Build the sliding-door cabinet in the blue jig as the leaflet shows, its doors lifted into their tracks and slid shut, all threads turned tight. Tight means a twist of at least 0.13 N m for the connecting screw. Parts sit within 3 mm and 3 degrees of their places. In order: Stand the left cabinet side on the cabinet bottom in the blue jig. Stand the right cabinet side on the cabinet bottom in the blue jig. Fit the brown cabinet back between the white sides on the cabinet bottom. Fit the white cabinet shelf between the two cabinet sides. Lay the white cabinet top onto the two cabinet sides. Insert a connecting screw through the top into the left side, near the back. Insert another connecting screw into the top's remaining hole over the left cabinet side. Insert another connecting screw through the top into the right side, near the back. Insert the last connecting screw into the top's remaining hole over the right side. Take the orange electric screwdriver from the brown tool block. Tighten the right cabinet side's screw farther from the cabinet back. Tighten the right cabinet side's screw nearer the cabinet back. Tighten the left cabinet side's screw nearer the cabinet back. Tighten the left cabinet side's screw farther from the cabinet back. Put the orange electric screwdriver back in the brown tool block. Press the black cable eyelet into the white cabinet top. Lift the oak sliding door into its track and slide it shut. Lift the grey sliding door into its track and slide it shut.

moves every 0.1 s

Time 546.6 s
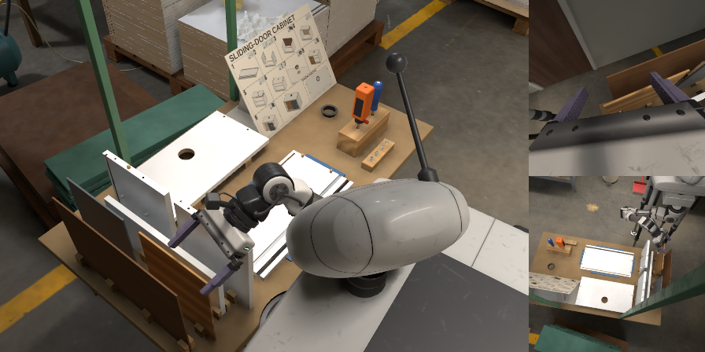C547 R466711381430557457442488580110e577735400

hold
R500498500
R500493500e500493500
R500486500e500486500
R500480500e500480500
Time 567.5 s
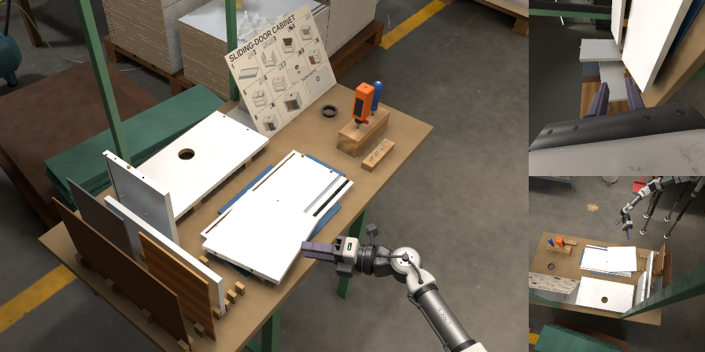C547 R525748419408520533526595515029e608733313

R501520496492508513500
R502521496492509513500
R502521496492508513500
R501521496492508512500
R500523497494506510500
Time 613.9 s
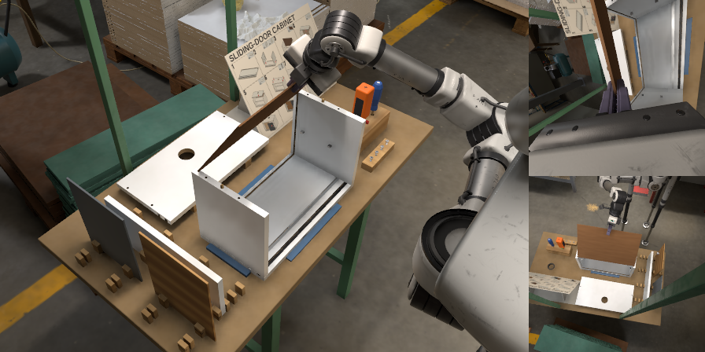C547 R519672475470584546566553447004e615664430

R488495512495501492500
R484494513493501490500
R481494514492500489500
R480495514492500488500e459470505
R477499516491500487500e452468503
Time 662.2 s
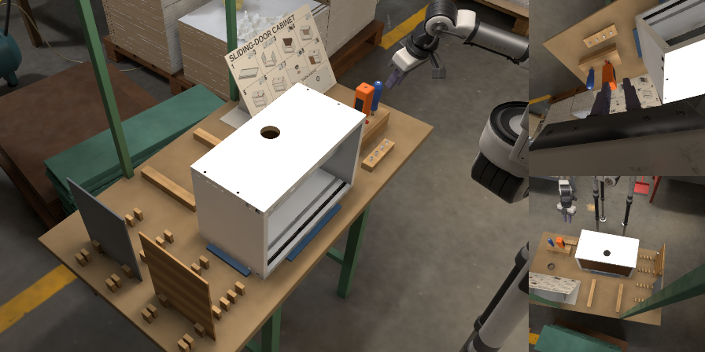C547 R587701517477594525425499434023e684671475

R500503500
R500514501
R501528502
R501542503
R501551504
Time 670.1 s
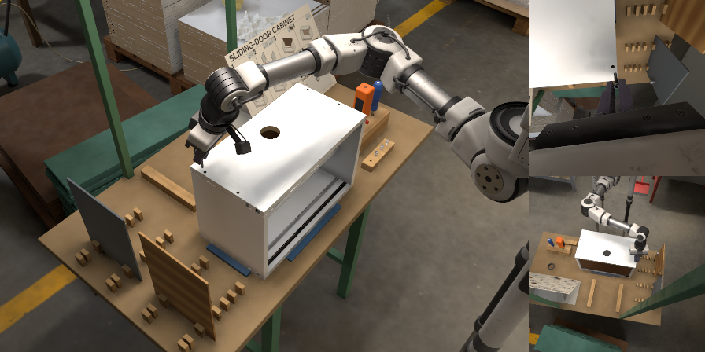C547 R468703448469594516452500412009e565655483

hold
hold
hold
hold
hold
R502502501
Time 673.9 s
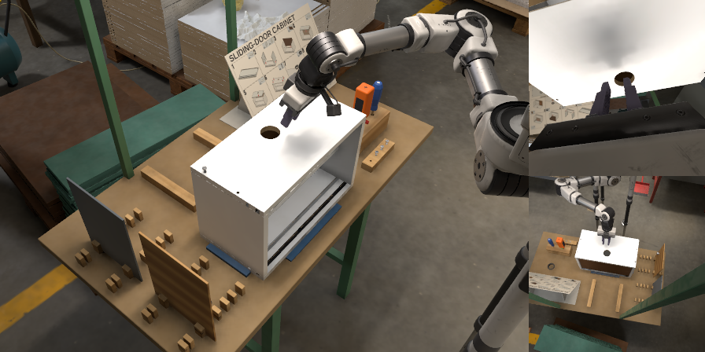C547 R521701480472594521439499421024e621656502

R548500530500504499500
R548499530500504500500
R548499531500504500500
R548500531500504500500
R548499531500505499500
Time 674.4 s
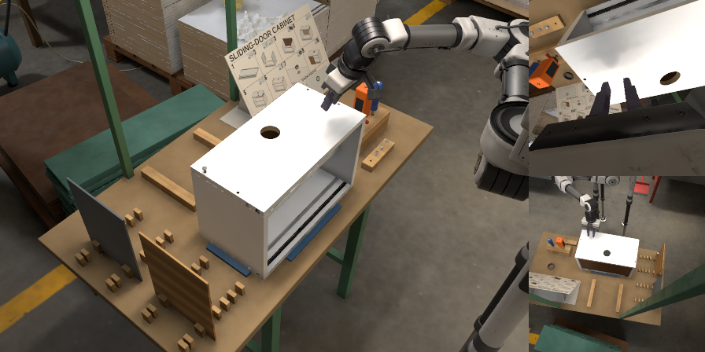C547 R546700495473594523434499425024e650660496

R548500530500504499500
R548500530500504499500e546513479
R548500531500504500500
R547501531500505500500
R547504531500505500500
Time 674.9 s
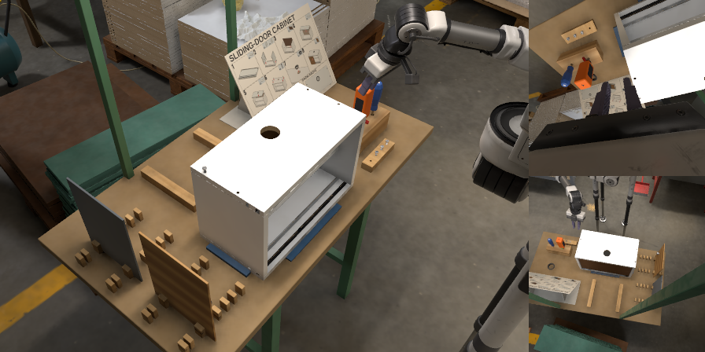C547 R571700510475594524428499431024e673666485

R544515529500504499500
R539526527500503499500
R529539522
R519548517500501500500
R511554512
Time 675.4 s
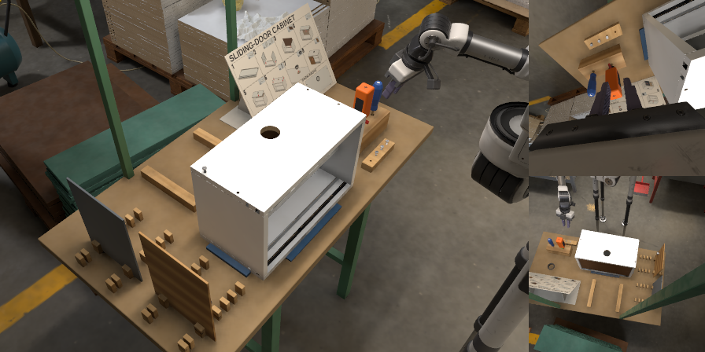C547 R588715522477594525425499434024e685677474

R506555509e504531492
R504556507e501531493
R502556506e499529494
R501556505501501499500e497528495
R500555504e496528495
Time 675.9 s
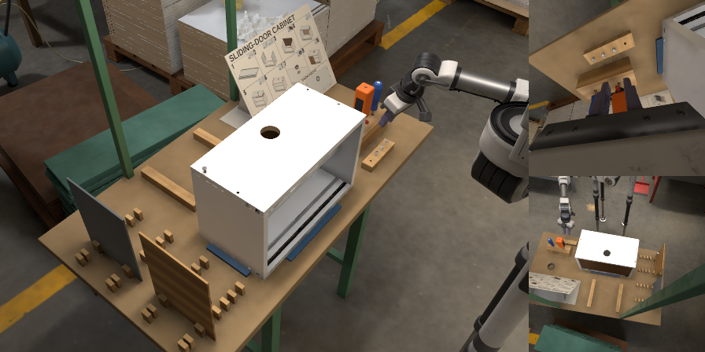C547 R590744526477594525425500434024e685692471

R498553503
R498550502500500500500
R498541501
R499529500e496515497
R500515500e498510497
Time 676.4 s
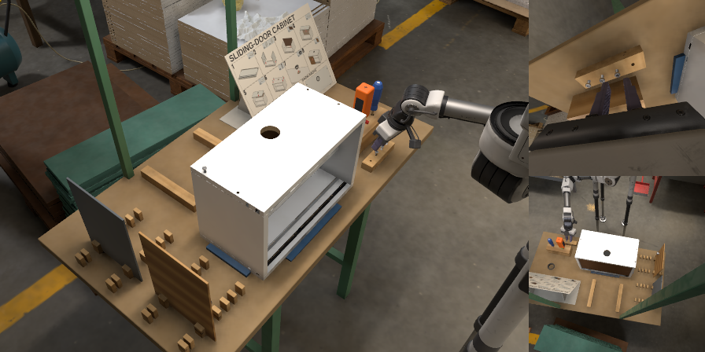C547 R589767527477594526425500434024e682703469

hold
hold
hold
hold
R499504499
R497508498500499501500
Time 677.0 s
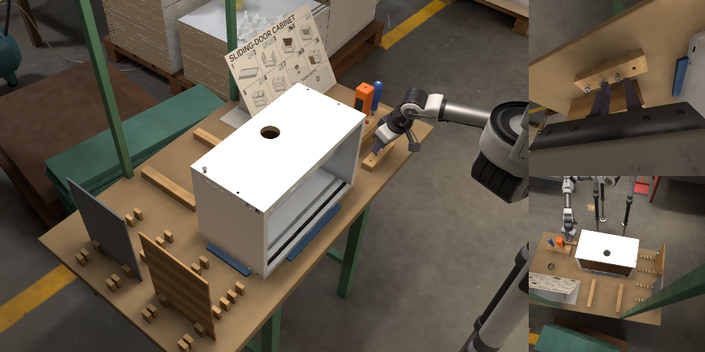C547 R589769526477594526425500434024e682704469

R497511498
R499511500
R500507500
hold
hold
R500500500500500500476
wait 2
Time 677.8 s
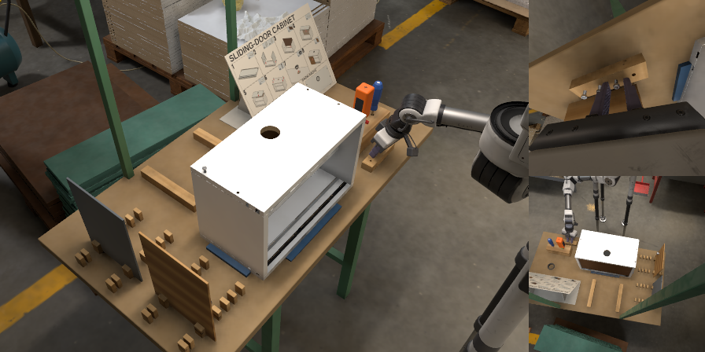C547 R588772526476594526425499434024e682706468

hold
hold
hold
hold
hold
R500489500
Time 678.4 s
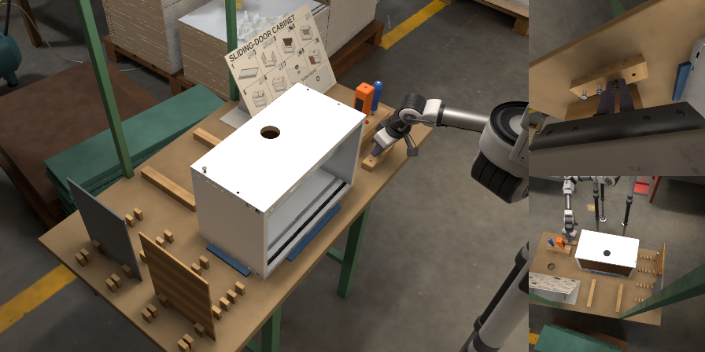C547 R588772526476594526425499434009e682706468

R500478500
R501468499e504486503
R501463498e503486503
R501455498e504481504
R501447497e504474506
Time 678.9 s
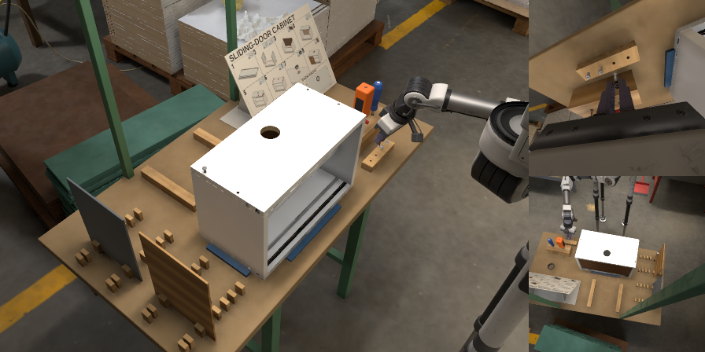C547 R589756525476594526425499434009e684698469

R500443496e504472506
R498442495500499500500e502472507
R495443494500498500500e500472508
R493443492499497500500e498472509
R491443492499496500500
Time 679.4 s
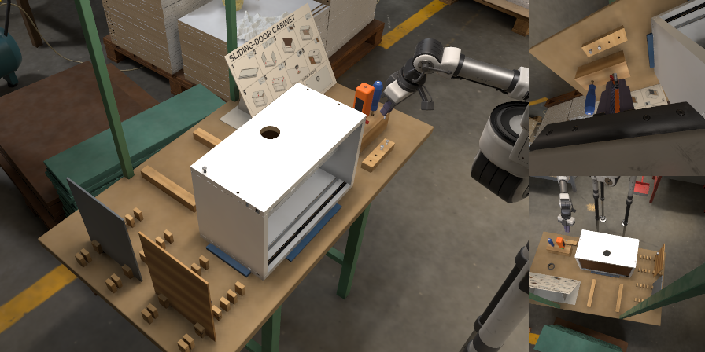C547 R588727523476594525427499432009e685684473

R489444490500496500500
R486445488500496500500
R483448486500495501500
R476456479500495501500
R469467471500495500500
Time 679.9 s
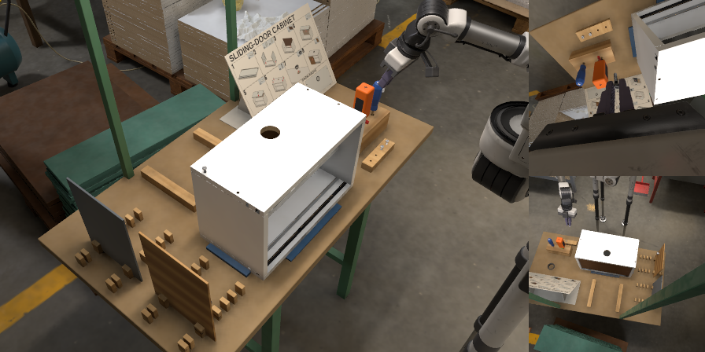C547 R580700516474594523432499427009e680669479

R462482465500495500500
R459494462500495500500
R457500460500495500500
R457502460499495500500
R457503459499495501500
